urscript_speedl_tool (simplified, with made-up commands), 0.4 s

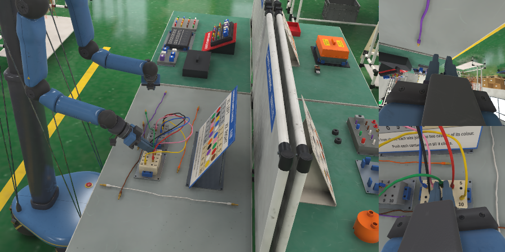R -102 1089 1420, 76 65 4, 7 -1 -100, 9. L -139 1106 1979, -2 78 63, -100 1 -5, 16. Base. Camera 1189, 3 56 83, 100 -6 0

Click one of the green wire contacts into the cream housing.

right: speedl(in_tool([-0.004, 0.000, 0.015, 0.00, 0.00, 0.03]), a=5)
right: rq_move(254)
left: speedl(in_tool([0.005, 0.002, 0.009, -0.01, -0.04, 0.05]), a=5)
left: rq_move(211)
set_base([0.000, 0.000, 0.000])
